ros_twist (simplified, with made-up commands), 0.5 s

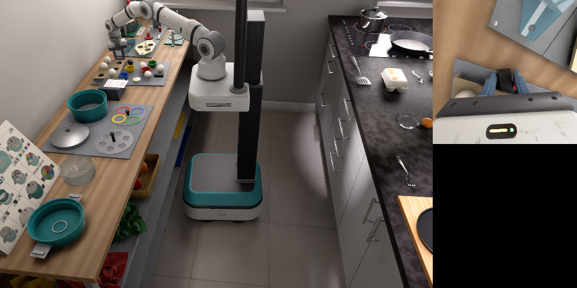R 660 -395 24, -1 0 -100, -90 -44 1, 35. Base. Camera -15 1662 1106, 3 -75 -66, -100 -3 -1

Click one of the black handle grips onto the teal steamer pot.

twist: {linear: {x: 0.000, y: 0.000, z: -0.001}, angular: {x: 0.00, y: 0.00, z: 0.00}}
gripper: {position: 0.000}
cmd_vel: {linear: {x: 0.000, y: 0.000}, angular: {z: 0.000}}
